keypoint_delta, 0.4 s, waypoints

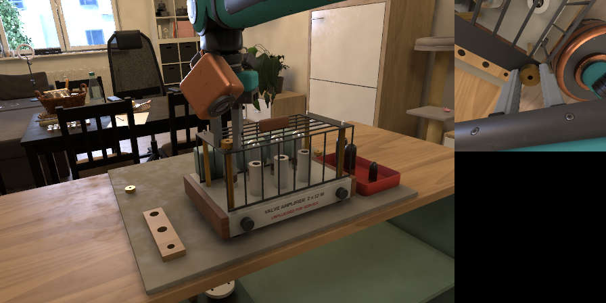R -10 184 554, 0 100 -1, 94 -1 -35, 26. Camera 399, -2 35 94, 100 6 0

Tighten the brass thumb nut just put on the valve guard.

R500500499536500517463501486
